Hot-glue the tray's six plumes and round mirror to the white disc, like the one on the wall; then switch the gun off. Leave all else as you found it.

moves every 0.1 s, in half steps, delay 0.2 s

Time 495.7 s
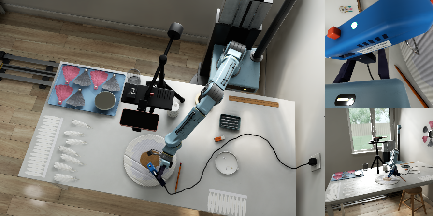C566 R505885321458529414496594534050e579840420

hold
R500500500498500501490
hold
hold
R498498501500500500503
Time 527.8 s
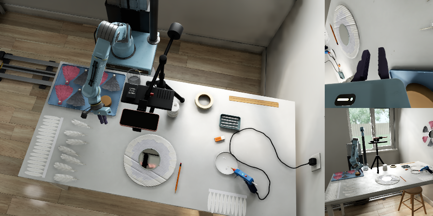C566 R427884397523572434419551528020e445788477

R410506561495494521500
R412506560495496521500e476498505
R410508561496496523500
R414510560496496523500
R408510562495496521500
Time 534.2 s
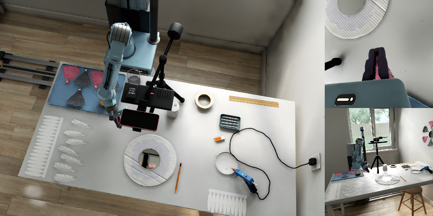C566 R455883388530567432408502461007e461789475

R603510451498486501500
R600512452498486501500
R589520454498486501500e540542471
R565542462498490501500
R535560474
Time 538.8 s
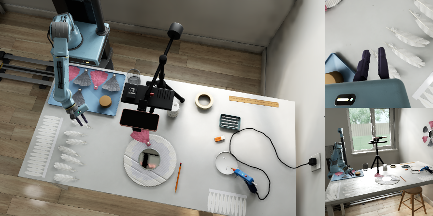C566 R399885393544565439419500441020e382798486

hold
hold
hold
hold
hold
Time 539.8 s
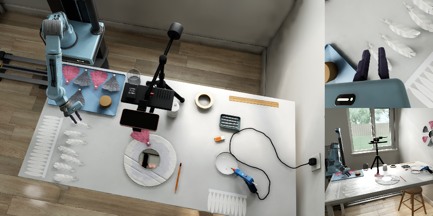C566 R394885399547565441422500437020e375797488

R549496597502464499500
R549496597500464500500
R549498597500464500500
R547502598500464500500
R547504598503464501500
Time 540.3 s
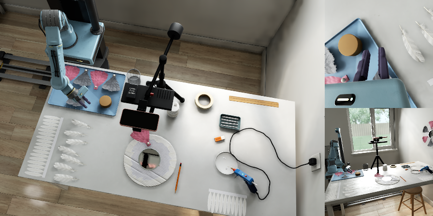C566 R406884423563565458445500416020e374789497

R547506598503464501500
R544508596500464500500
R544512596500464500500e518492519
R545512598500464500500e520496518
R544514596502464499500e519496516
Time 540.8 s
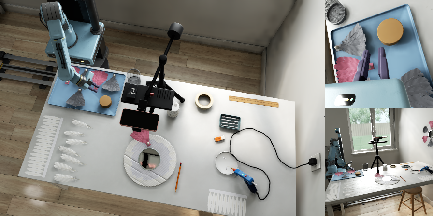C566 R419885449573566481475500403020e376785504

R540516592502466499500
R540514585500470500500
R531510567500476500500
R520508546500482500500
R509504524
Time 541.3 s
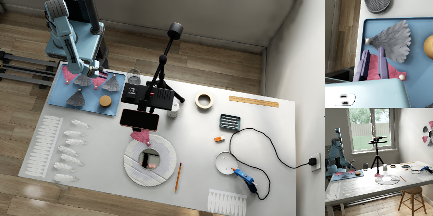C566 R430889474575566504506500400020e381784509

hold
hold
hold
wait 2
R517514500
R533530502
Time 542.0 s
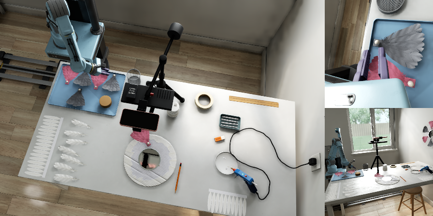C566 R432890479575566509512500401020e382783509

R537536502
R529532502
R520528501
R512524502500500500496
R504512505
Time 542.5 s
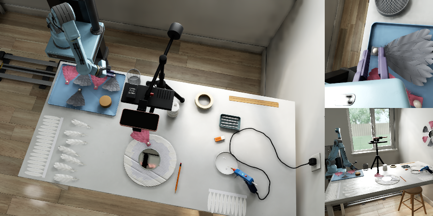C566 R440897479575566509512500401020e388788505

R500504506
hold
hold
R498500501500500500491
hold
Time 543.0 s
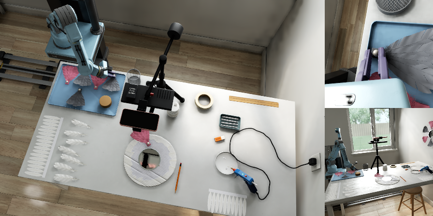C566 R441900480575566509512500401016e390791504

R500500500
hold
hold
hold
R500476500
R497452497
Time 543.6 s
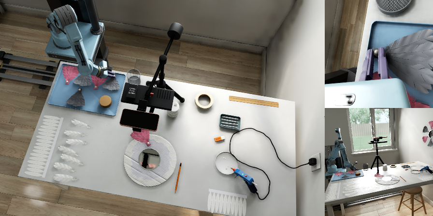C566 R440900480575566509512500401011e390791504

R480446482500504500500
R464452463502510499500
R447462448502516499496
R440472440502518499500
R437476443500516500500
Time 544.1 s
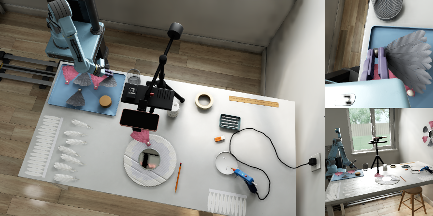C566 R436889476575566506508500400009e383784509

R440476451498512501500e475492501
R453478463498508501500
R469486476500506500500
R482492488
hold
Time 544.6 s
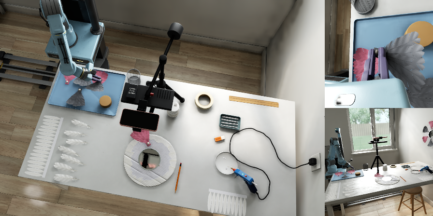C566 R421882462575566497496500400008e375781509

hold
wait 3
R502500499
hold
hold
hold
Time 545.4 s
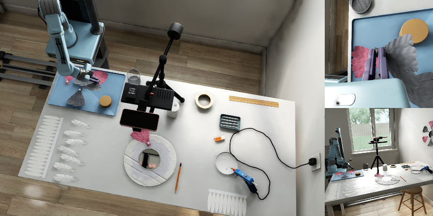C566 R419881461575566496494500400007e374781509

B500504500
B500516500
B500531500
B500544500
B499550500
B499550500
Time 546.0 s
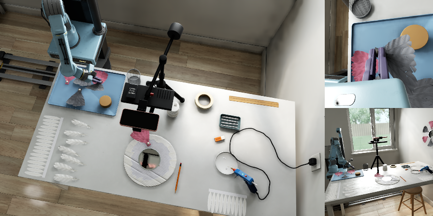C566 R425881459575565496494500400006e380781508

R501500502 B500543500
B500530500
B500514500
hold
hold
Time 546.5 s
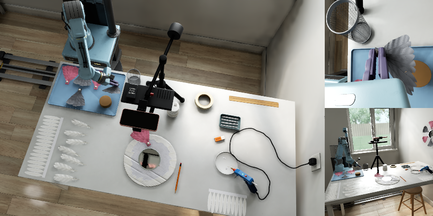C566 R449881455575566496494500400006e404781504

hold
hold
hold
R508500471503506503500
R515500438507514506500
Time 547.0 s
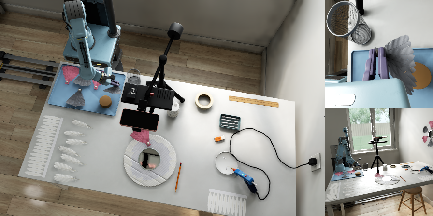C566 R449881455575566496494500400006e404781503

R522502414510518509500
R525500404513522510500
R526500397513524510500
R524500398513524510500
R524502398510524509500
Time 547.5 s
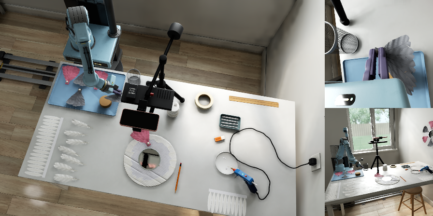C566 R453881438570570492481507402006e408786498

R524504398505524507500
R526504397502526506500
R525504394499528503500
R525506394496530500500
R525508394492530501500
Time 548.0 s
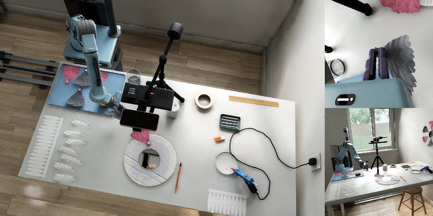C566 R460882410562577482459512410006e417798486

R527510395488530498500
R527508393486532497500
R522510392483532496500
R523510394481532497500
R520518404483528496500
